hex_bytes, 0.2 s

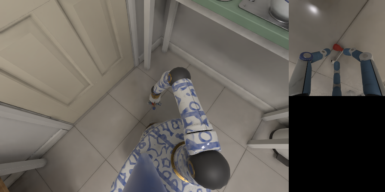R 84 1045 350, 1 100 0, -80 1 60, 39, tips 0 -28 146, 24 14 146, -24 14 147. Base. Head 40 69. Camera 1126, 0 93 36, 100 0 0

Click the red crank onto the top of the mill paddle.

7FE7FD81E800800800B7D800800800800800800800800800800800800800800
